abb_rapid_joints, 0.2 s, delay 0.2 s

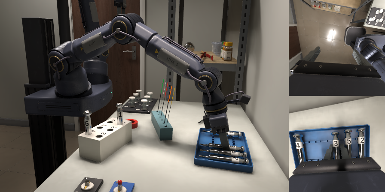R joints 18 63 -13 48 -3 44 -14, 675 -444 19, 30 -5 -95, -15 -99 0, 23. L joints 65 -22 6 79 -8 105 -62, 150 469 457, 0 0 -100, 0 -100 0, 110. Torso joints 564. Base. Camera 508 -1163 362, -12 96 -25, 99 13 0
T_ROB_R: MoveAbsJ [17.7,62.8,-12.9,48.0,-3.3,44.5,-13.9], vmax, fine, tool0;
T_ROB_R: g_MoveTo 23.4;
T_ROB_L: MoveAbsJ [65.3,-21.6,6.5,78.9,-8.1,105.2,-62.2], vmax, fine, tool0;
T_ROB_L: g_MoveTo 110.0;
Set_torso [563.7];
Set_base [0.0,0.0,0.0];

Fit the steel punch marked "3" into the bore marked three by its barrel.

T_ROB_R: g_MoveTo 0.4;
